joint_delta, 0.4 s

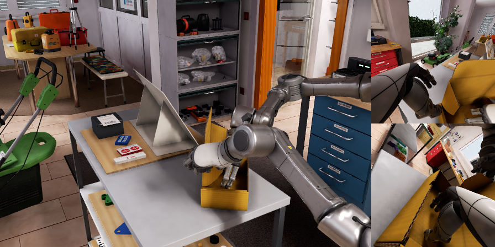R joints 69 47 -71 105 75 -42 -21, 675 -32 20, 32 4 -95, 4 100 5, 55, tips 13 15 134, 26 87 135, 7 85 135, -11 43 71. L joints 54 52 -36 107 62 -63 72, 727 149 177, 3 -62 -78, -100 -4 0, 52, tips 13 -17 134, 26 -85 135, 7 -85 135, -11 -44 71. Torso joints 661. Base. Camera 664 1046 692, 13 -91 -39, -99 -13 -2

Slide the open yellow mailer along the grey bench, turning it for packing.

R505495490503481479528503t500501500i506507501m500500500r500500500 L502501500498504498498499t500500500i500500500m500501500r500500500 T499 B500500500
